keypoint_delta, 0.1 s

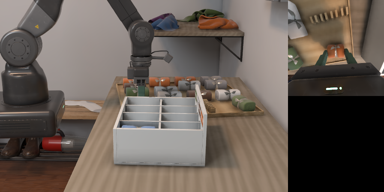R -8 373 1223, 1 100 0, 0 0 -100, 55. Base. Camera 419, 0 28 96, 100 0 0

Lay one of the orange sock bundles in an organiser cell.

R501487500499499492499500509 B500500500
